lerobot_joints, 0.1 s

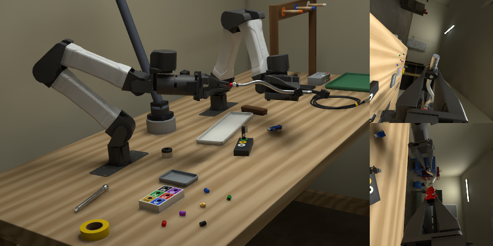R joints 29 -46 162 -20 86 83, 308 -97 202, 83 54 -11, 3 16 99, 10. L joints 23 24 135 -77 45 -79, 478 23 164, 37 -93 10, 4 13 99, 23. Camera 1006 -1376 544, -53 80 -29, 84 53 -7
{"right_j1.pos": 29.5, "right_j2.pos": -45.9, "right_j3.pos": 162.2, "right_j4.pos": -20.0, "right_j5.pos": 86.3, "right_j6.pos": 83.0, "right_grip.pos": 13, "left_j1.pos": 23.2, "left_j2.pos": 23.6, "left_j3.pos": 135.5, "left_j4.pos": -77.5, "left_j5.pos": 45.1, "left_j6.pos": -79.4, "left_grip.pos": 30}

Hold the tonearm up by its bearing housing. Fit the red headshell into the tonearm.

{"right_j1.pos": 29.0, "right_j2.pos": -45.6, "right_j3.pos": 162.6, "right_j4.pos": -21.0, "right_j5.pos": 85.5, "right_j6.pos": 83.2, "right_grip.pos": 0, "left_j1.pos": 23.2, "left_j2.pos": 23.6, "left_j3.pos": 135.4, "left_j4.pos": -77.4, "left_j5.pos": 45.1, "left_j6.pos": -79.6, "left_grip.pos": 17}
